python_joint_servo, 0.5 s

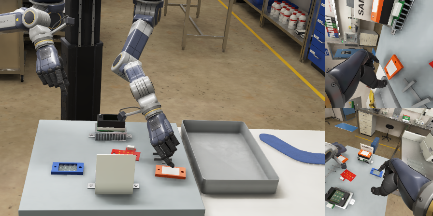R joints 80 86 -73 120 72 -70 71, 467 -260 224, 16 40 -91, 93 -38 0, 39, tips 15 10 124, 15 84 125, 6 43 74, -10 40 66, -21 39 59. L joints -38 63 37 37 -59 -50 -17, 722 3 59, 29 53 -80, -87 50 1, 43, tips 15 -7 124, 15 -86 125, 6 -44 74, -10 -40 66, -21 -39 60. Torso joints 588. Base. Camera 1785 -678 815, -78 46 -42, 47 88 10
right.servo_j([1.402, 1.497, -1.270, 2.089, 1.254, -1.216, 1.236])
right.gripper.move(0.039)
right.move_thumb(0.015, 0.010, 0.124)
right.move_index(0.015, 0.084, 0.125)
right.move_middle(0.006, 0.043, 0.074)
right.move_ring(-0.010, 0.040, 0.066)
right.move_little(-0.021, 0.039, 0.059)
left.servo_j([-0.671, 1.102, 0.651, 0.650, -1.028, -0.869, -0.294])
left.gripper.move(0.043)
left.move_thumb(0.015, -0.007, 0.124)
left.move_index(0.015, -0.086, 0.125)
left.move_middle(0.006, -0.044, 0.074)
left.move_ring(-0.010, -0.040, 0.066)
left.move_little(-0.021, -0.039, 0.060)
torso.move(0.588)
base.move(0.000, 0.000, 0.000)

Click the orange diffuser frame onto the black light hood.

right.move_little(-0.022, 0.039, 0.059)
left.servo_j([-0.660, 1.099, 0.646, 0.626, -1.031, -0.848, -0.277])
left.move_little(-0.022, -0.039, 0.060)
